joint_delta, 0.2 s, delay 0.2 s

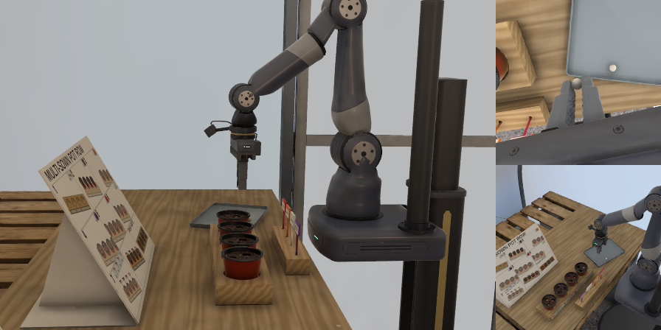R joints -4 13 114 0 53 -1, 363 22 122, 1 -1 -100, 10 -100 1, 11. Torso joints 514. Base. Camera 501 1541 447, -10 -98 -18, -100 10 2

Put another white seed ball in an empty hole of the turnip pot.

R355551409501538687497 B500500500
